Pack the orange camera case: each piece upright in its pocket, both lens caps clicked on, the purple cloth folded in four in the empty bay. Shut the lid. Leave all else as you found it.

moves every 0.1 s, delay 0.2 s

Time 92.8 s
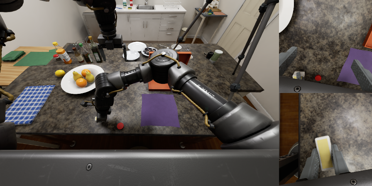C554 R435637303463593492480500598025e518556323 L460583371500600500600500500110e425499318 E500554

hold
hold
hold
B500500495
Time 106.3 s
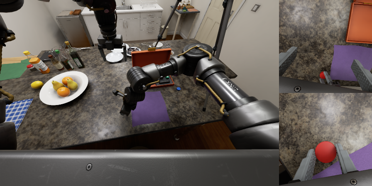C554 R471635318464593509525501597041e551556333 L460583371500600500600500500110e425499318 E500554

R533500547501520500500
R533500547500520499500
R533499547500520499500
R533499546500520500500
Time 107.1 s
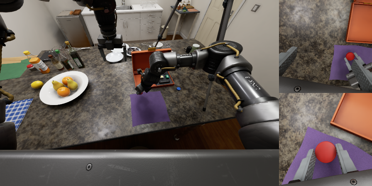C554 R497634354474593527572500569041e574554333 L460583371500600500600500500110e425499318 E500554

R533499546500520500500
R533499545500520499500
R533499545501520499500
R533499545501520500500
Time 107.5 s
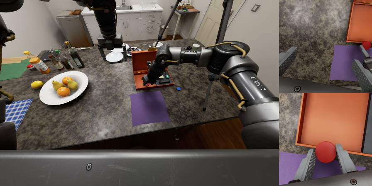C554 R510634373482593533589501546041e578554332 L460583371500600500600500500110e425499318 E500554

R533499545501520500500
R532499543501519500500
R530499540501518499500
R523500531500514500500
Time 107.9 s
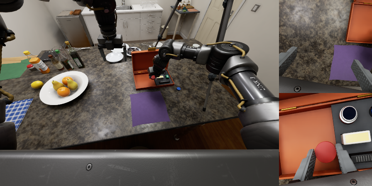C554 R523634391492593536598500521041e577554332 L460583371500600500600500500110e425499318 E500554

R515500521500510500500
R507500511
R503499504501502499500
hold
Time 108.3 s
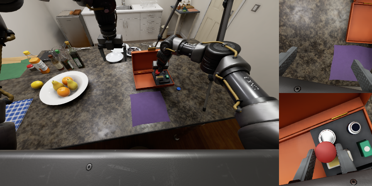C554 R533634404499593537600500501041e571554333 L460583371500600500600500500110e425499318 E500554

hold
hold
R499504505
R499507510
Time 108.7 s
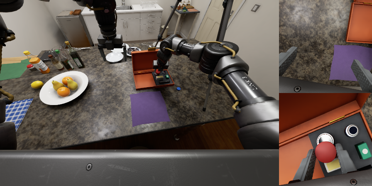C554 R534634405501593538600500499041e570554333 L460583371500600500600500500110e425499318 E500554

R500508512
R500507511
R500506507
R501505503
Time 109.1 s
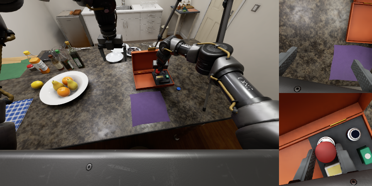C554 R534636408501593537600500499041e566556333 L460583371500600500600500500110e425499318 E500554

R500504500
R500504500
R500505500
R500505500
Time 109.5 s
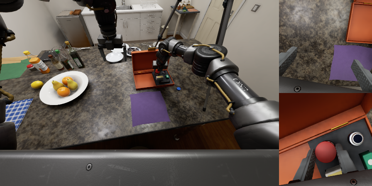C554 R534638410501593537600500499041e563558333 L460583371500600500600500500110e425499318 E500554

R500506499
R500506499
R500506500
R500508499
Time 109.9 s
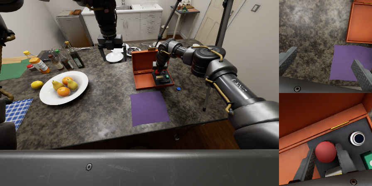C554 R534640410501593538600499499041e563559333 L460583371500600500600500500110e425499318 E500554

R500510499
R500513499
hold
hold
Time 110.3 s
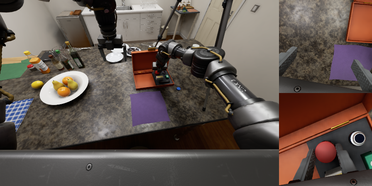C553 R534641411501592539600500499041e563560334 L460583371500600500600500500110e425500319 E500554

R499507499
R499504499
R499501499
R499498499
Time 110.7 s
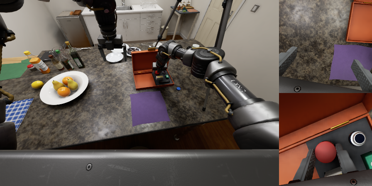C553 R534641411501592539600499499041e563560334 L460583371500600500600500500110e425500319 E500554

R499495499
R499492499
hold
hold
